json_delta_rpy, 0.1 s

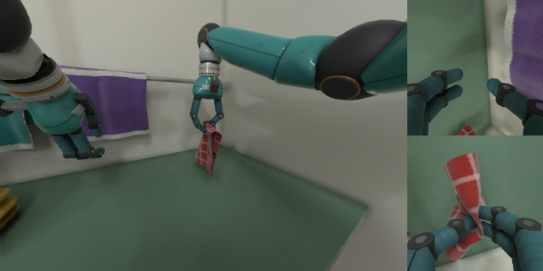R 603 -131 1007, 5 4 -100, 2 100 5, 0, tips 0 -6 142, 12 7 144, -12 9 145. L 547 141 1001, 71 1 -71, 70 3 71, 29, tips 0 23 145, 12 -23 147, -12 -23 147. Base. Head -14 14. Camera 199 -23 1087, 94 -24 -24, -24 -97 0

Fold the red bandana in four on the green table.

{"right": {"position": {"x": -1.5, "y": -0.7, "z": -0.6}, "rotation": {"roll": 1.5, "pitch": -1.2, "yaw": -3.6}}, "left": {"grip": 0.24}}
